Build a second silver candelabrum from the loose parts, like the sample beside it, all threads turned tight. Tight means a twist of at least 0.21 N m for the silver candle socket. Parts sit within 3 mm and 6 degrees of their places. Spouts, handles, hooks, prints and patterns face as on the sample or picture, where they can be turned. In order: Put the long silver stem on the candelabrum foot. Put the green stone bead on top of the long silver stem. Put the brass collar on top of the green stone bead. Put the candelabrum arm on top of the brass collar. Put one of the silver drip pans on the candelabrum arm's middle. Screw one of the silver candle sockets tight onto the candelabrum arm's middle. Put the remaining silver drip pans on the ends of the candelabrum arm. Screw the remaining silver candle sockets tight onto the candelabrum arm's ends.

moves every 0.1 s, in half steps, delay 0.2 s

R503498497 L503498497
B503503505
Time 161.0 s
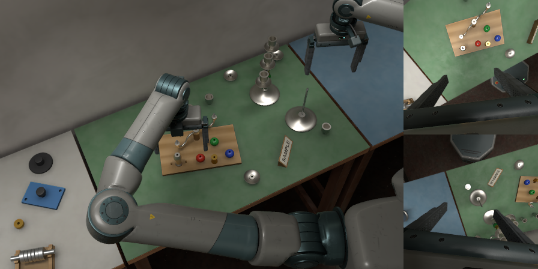C556 R584777492500600500400500496128e661723457 L472791434500600500600500504128e443727354

B510513518
L498498499 B518525535
B526536550
B531544561
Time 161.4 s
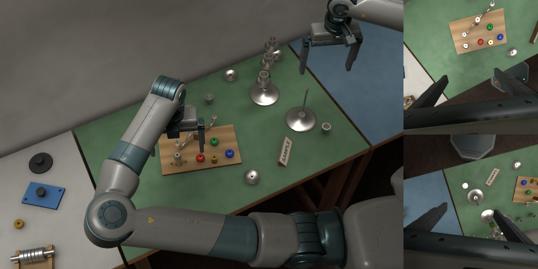C556 R573777494499600500400499491128e649723463 L464790430499600500600501510128e437727349

B533548566
B532546565
L507494492 B529541559
B523533548
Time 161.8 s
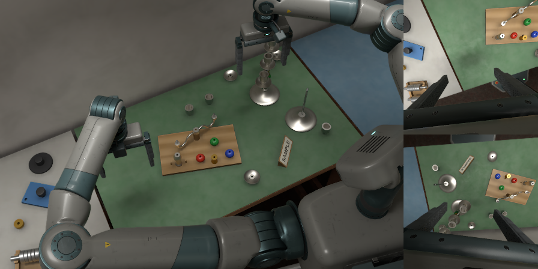C556 R520778497501600500404501472128e604723481 L425792414501600500596499528128e417728329

B515522532
B507509515
hold
hold
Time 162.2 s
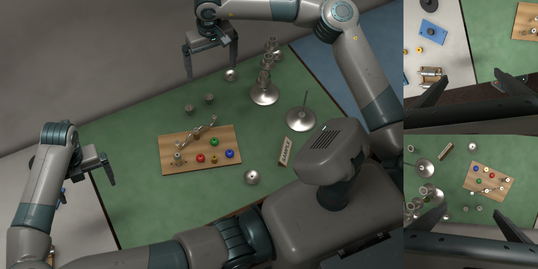C556 R494777494501600500407501462128e580722488 L407791401501600500592499538128e409727316

hold
hold
hold
hold
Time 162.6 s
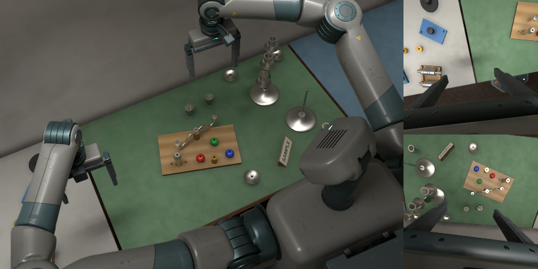C556 R496777494500600500407500462128e579722487 L410791401500600500593500538128e409727316

hold
hold
hold
hold
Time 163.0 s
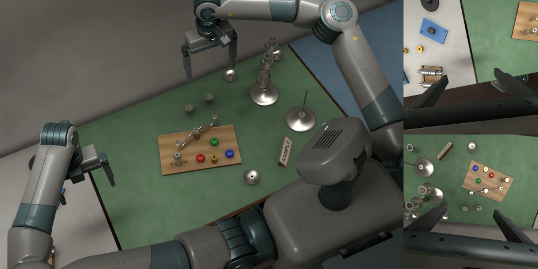C556 R495777494500600500407500462128e579722487 L409791401500600500593500538128e409727316

hold
hold
hold
hold
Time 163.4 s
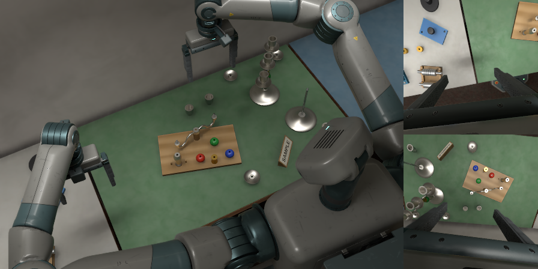C556 R495777494500600500407500462128e579722487 L409791401500600500593500538128e409727316

hold
L503500497500498500500
L501502496503496499500
L501504496503494497500
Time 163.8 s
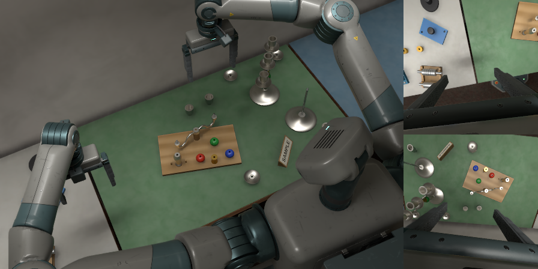C556 R495777494500600500407500462128e579722487 L409791401500600500592500538128e409727316

L502506494504492495500
L502510494504490495500
L503512497506488494500
L503514497506488494500
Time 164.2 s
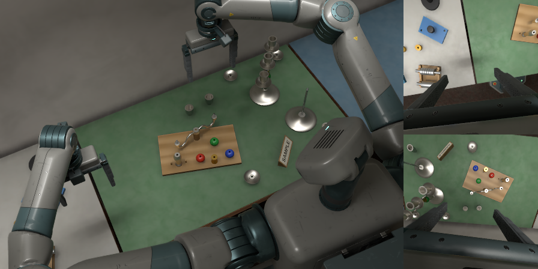C556 R495777494500600500407500462128e579722487 L409792401503600502591497542128e408731315

L504516499507486492500
L506518500508486490500
L509522505508484490500
L512524508508484488500
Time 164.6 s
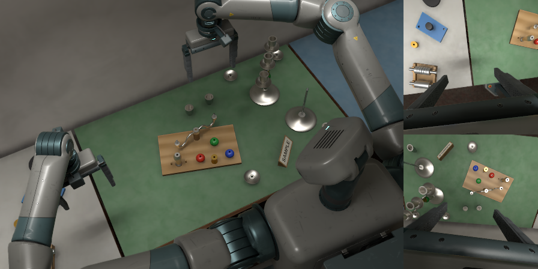C556 R495777494500600500407500462128e579722487 L409795401507600506587491548128e407739312

L515526513506484487500e490552505
L519526519507486485500e487566506
L523526525507486485500e485572518
L527526532507488485500e486582523
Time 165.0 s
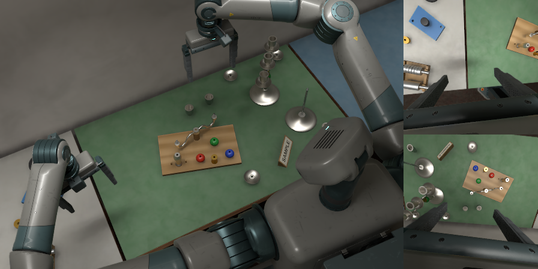C556 R495777494500600500407500462128e579722487 L411799403513599511582483555128e406747312

L532526538507488485500e486584529
Re494500498 L537524546508488484500e485582539
L542520552508490484500e484578547
L547514562507492485500e483574562
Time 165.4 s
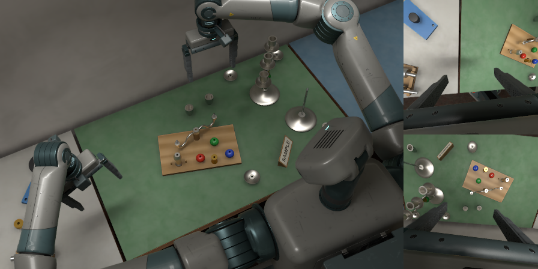C556 R495777494500600500407500462128e579722487 L415804409521597516576474560128e404758316

L554510571507494485500e483572575
L559504577504496487500e484568585
L561502575504500489500e487552590
L566498573501504490500e488544591
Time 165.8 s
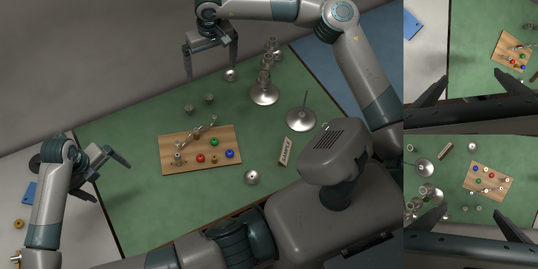C556 R495777494500600500407500462128e579722487 L422806419528594520571466562128e401770325

L570498568500508494500e490528592
L574498563499512497500e493520597
L576496557496514499500e495508597
L576492555496516501500e497500598
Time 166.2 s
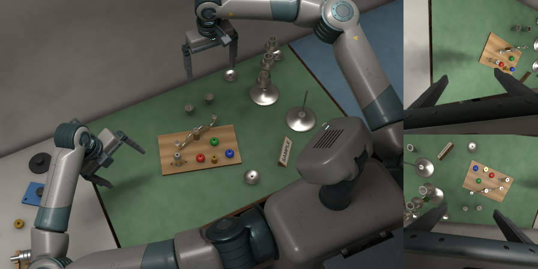C556 R495777494500600500407500462128e579722487 L433806431532593519571463560128e400775340

L574490550494516504500e498488594
L573486548496518507500e501478597
L568484544495518509500e503472592
L564480541496516511500e507468593
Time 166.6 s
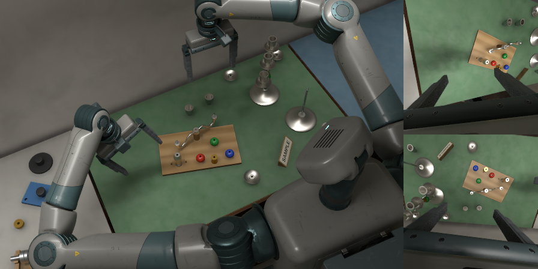C556 R495777494500600500407500462128e579722487 L444806439532594513577466554128e399774355

L559480537496514513500e510462590
L555480531495514515500e511456582
Re494504500 L548478527495514515500e513450576
L543478523494512517500e513446570
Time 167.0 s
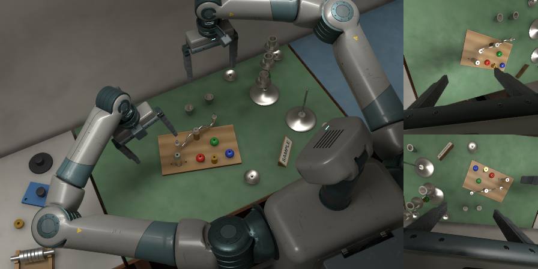C556 R495777494500600500407500462128e579722487 L454803446527596507584473548128e401768370

L540478520496510518500e516448565
L534478518496508518500e516448558
L529478514496508518500e518446553
L525480513497508516500e518446546
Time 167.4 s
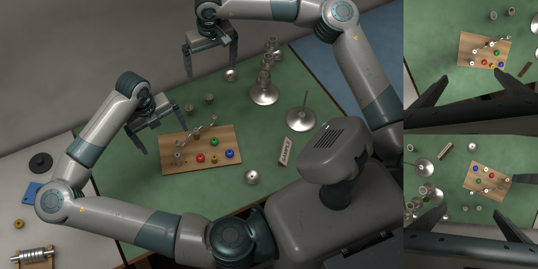C556 R495777494500600500407500462128e579722487 L460800449518598503589483543128e403759380

L522480510497506516500e518454542
L516480508499506516500e519454538
L515484507499504515500e515462530
L511486504498504512500e515466526
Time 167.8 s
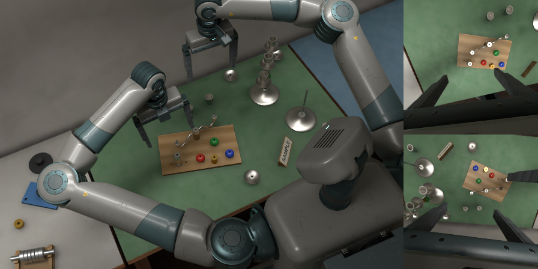C556 R495777494500600500407500462128e579722487 L463797451509600501591492540128e406751387

L509486503499502510500e512472521
L508488503499502510500e511476518
Le508482513
hold
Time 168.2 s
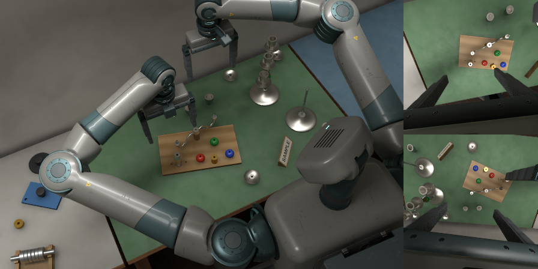C556 R495777494500600500407500462128e579722487 L465795452502600500592498538128e408745390

L504496499499500502500
L503496499
hold
hold
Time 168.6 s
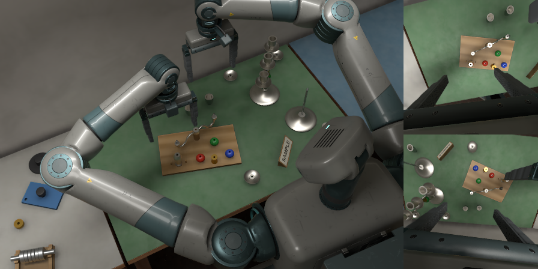C556 R495777494500600500407500462128e579722487 L465795452500600500592500538128e409744391

hold
hold
hold
L505496497
hold
L507496498
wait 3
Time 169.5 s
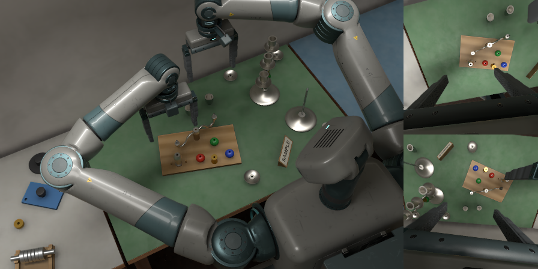C556 R495777494500600500407500462128e579722487 L465794452500600500592500538128e409743392

L503514499500500500460
L503536499500500500460
L501568498500500500460
L501594498501500503460
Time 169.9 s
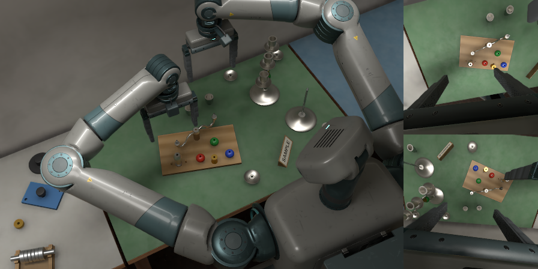C556 R495777494500600500407500462128e579722487 L465796452500600500592500538096e408745392

L501614498502500501460
L503622499502500501484
L503622497e495562496
L503614497
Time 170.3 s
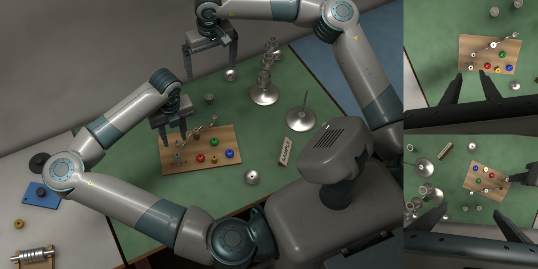C556 R495777494500600500407500462128e579722487 L465813452500600500592500538041e407754391

L503594499
L503574499
L503550499
L503534499
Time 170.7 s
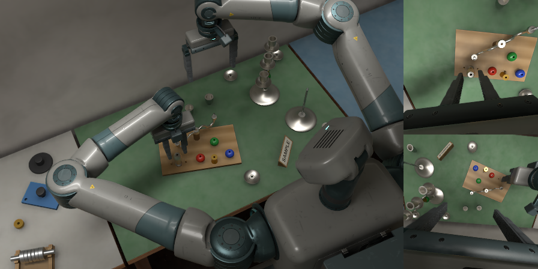C556 R495777494500600500407500462128e579722487 L465830452500600500592500538041e407762391

hold
hold
hold
hold
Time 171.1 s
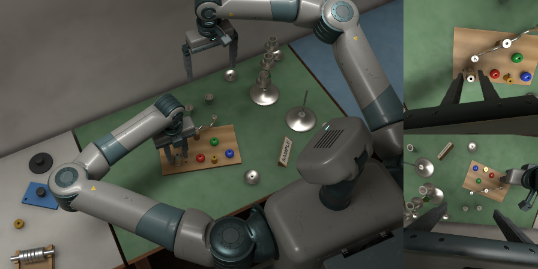C556 R495777494500600500407500462128e579722487 L465834452500600500592500538041e407764390

L503498499500500500460
hold
hold
hold
R509498503 L503490499
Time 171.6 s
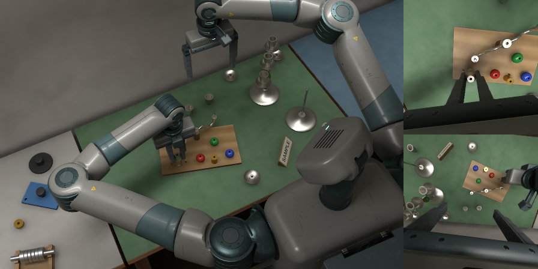C556 R495777494500600500407500462128e579723487 L465834452500600500592500538025e407764390

R520500511500502500500 L503476499
R540504524500504500460 L509450503
R564506541500506500460 L521422507
R587510556500510500460 L543406517499498502500
R602512568500510500469 L572408530499496502500e533448570
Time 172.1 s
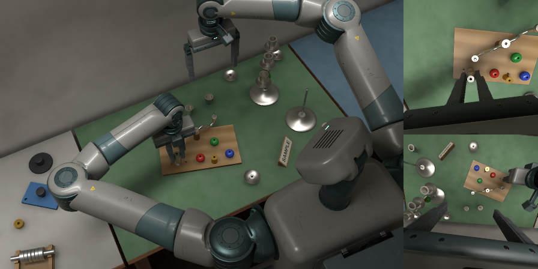C556 R498778496500600500407500463114e584723489 L465830452500600501592500538025e407762391

R609514572500512500500 L596422541e552450596
R612514575500512500500 L614440549500494500500e565458608
R612514575500512500500 L622452551500494500500
R614512576500512500500 L626460553500494500500
